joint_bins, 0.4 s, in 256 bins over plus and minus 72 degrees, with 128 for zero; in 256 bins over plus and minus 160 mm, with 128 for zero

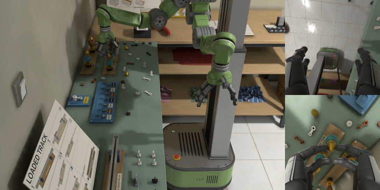R joints -16 24 14 72 126 140 110, 560 -54 101, 0 0 -100, 84 55 0, 17, tips 18 -19 131, 18 14 131, -18 9 128, -18 -11 128. L joints 94 -31 92 56 111 158 -159, 54 565 209, 0 0 -100, 100 7 0, 126, tips 18 74 147, 18 -74 147, -18 -74 147, -18 74 147. Torso joints 746. Base. Camera 348 1728 1016, 0 -83 -56, -100 0 -1

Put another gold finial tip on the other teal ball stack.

128 126 125 135 125 131 173 34 128 123 130 128 135 131 128 129 128 128 127 128 128 128 128 128 128 128 128 255 128 128 128 128 128 128 128 128 128 128 128 128 128 128 128 128
